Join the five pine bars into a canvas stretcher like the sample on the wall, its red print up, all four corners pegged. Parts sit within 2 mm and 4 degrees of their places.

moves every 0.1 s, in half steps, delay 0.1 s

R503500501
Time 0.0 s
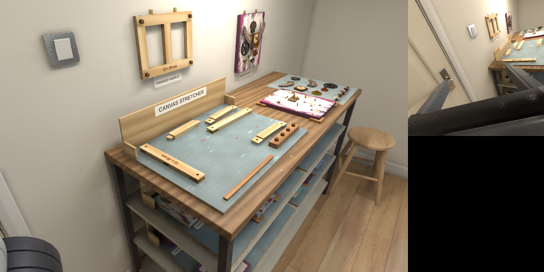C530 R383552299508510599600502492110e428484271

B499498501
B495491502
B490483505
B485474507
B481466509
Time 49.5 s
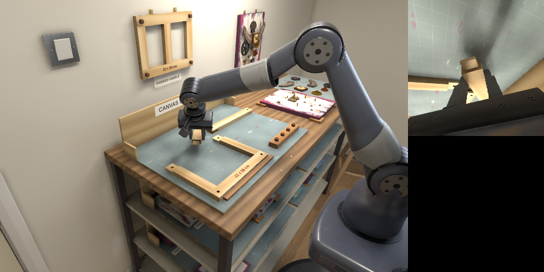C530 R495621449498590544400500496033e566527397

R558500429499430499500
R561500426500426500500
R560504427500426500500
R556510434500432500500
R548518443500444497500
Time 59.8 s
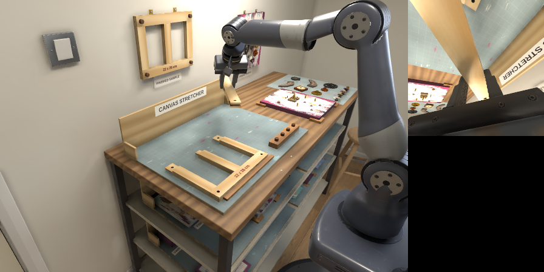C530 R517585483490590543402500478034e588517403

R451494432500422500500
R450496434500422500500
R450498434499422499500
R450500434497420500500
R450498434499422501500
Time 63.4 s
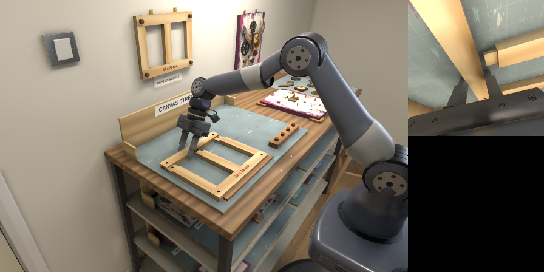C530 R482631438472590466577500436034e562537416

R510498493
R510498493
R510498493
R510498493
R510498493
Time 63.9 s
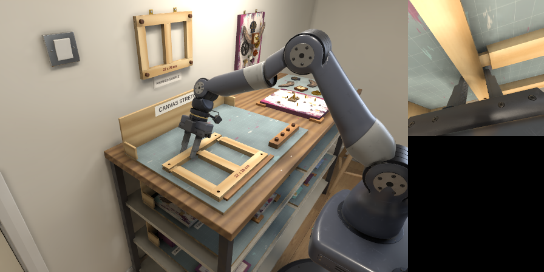C530 R484631436472590466577500436034e563536415

R511500494
R511500494
R510500493
R510498493
R508498494
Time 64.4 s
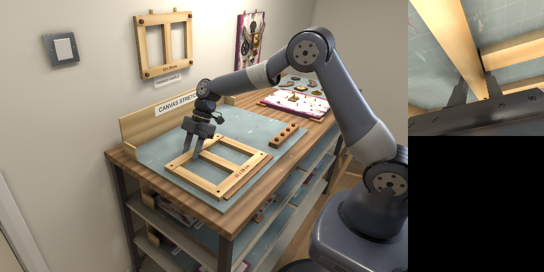C530 R486631435472590466576500436034e564534414

hold
hold
R503498500500500500500
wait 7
R503498500500500500510
hold
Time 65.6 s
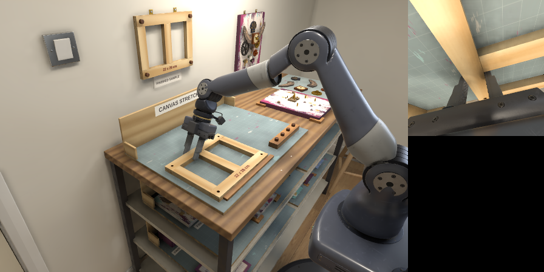C530 R487631435471590466577500436044e564534414

hold
hold
R501492499
R504472498
R514450500500506500500
R537440507501522499500
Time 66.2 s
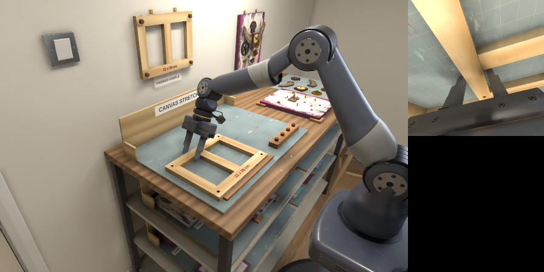C530 R487625435471590467575500434044e567531412

R563444518501540499486
R587466527501560499500
R603486533500574497500
R606498533500578497500
R607500535500578497500
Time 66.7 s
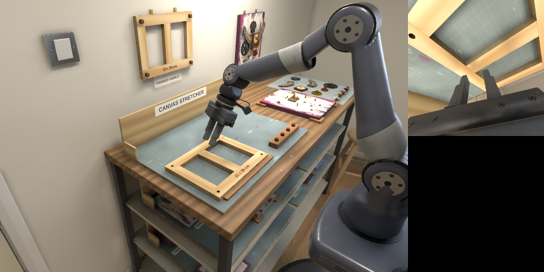C530 R507617441460591485536500407030e588517403

R611500533500580497500
R607500532501578496500
R607500535501580496500
R606500536500578497500
R606500536498578496500
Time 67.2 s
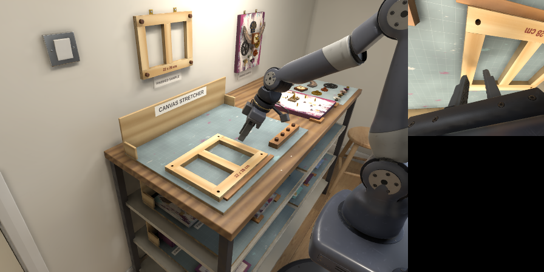C530 R539617450463591518456500410030e606511390

R603500533498574496500
R593502529500564497500
R582506527500550497500
R563512523500528497500
R544516517499512499500
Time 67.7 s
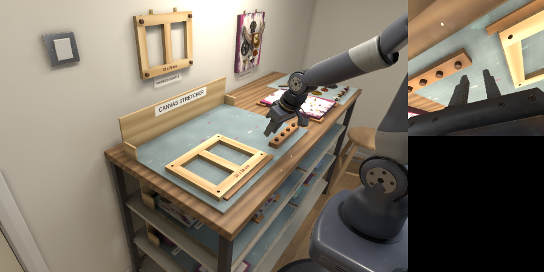C530 R561618457477592532418500443030e612510384

R523512508499504499500
hold
hold
hold
hold
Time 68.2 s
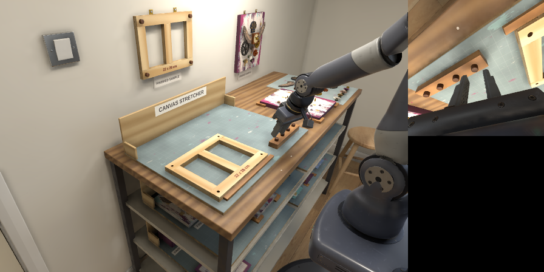C530 R566620458479592532417500445030e612510385

hold
R499500501
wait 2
R501502501
R501514501
R501524499
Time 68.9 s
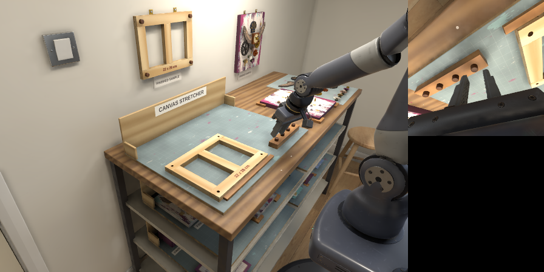C530 R566622459479592532417500445030e611510386

R501524499
R501516499500500500478
R500508500
hold
hold
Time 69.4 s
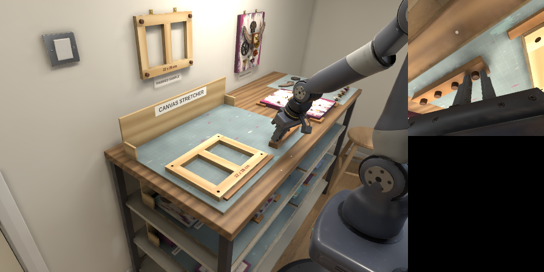C530 R565625459479593532417500445014e610511389

hold
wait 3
R501480499
R500460497
R491446486500498500500
R476446470500494500500
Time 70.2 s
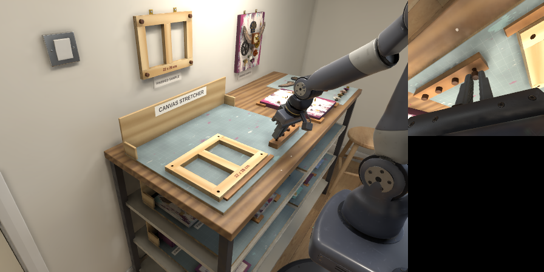C530 R565620458479592532417500445013e613510383

R454462444500482500500
R438486423500472500500
R428498413499466501500
R426502409499464501500
R425502408499462501500
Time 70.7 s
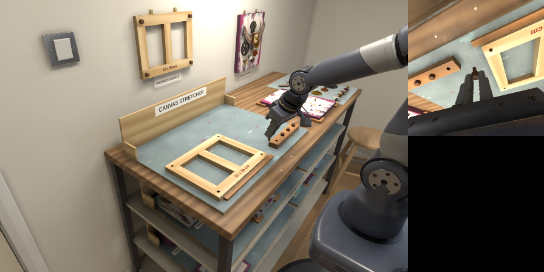C530 R550613440473592527430501428013e618510377

R425500408499462501500
R426500409497462500500
R426502409497462500500
R425502408499462501500
R425502408499462501500
